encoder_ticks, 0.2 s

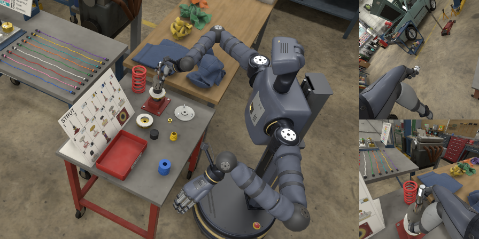R joints 81 65 -85 121 41 -101 144, 536 -356 224, 48 7 -88, 14 -99 0, 74, tips 15 3 124, 24 91 125, 6 91 125, -10 40 66, -21 39 60. L joints 91 84 -67 117 70 -91 54, 470 430 345, 0 0 -100, -91 -42 0, 96, tips 15 12 123, 21 -106 124, 4 -106 125, -13 -107 122, -28 -104 102. Torso joints 653. Base. Camera 694 1038 1512, -14 -64 -76, -99 8 11
2975,2784,1083,3427,2516,900,3683,74,15,3,124,24,91,125,6,91,125,-10,40,66,-21,39,60,3088,3001,1287,3381,2848,1012,2667,96,15,12,123,21,-106,124,4,-106,125,-13,-107,122,-28,-104,102,653,0,0,2048

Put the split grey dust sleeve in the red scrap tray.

2965,2784,1079,3426,2507,907,3688,74,15,2,124,23,92,125,6,91,126,-10,40,66,-22,39,59,3087,3000,1287,3381,2848,1012,2667,96,15,12,123,21,-106,124,4,-106,125,-13,-107,122,-28,-104,102,653,0,0,2048
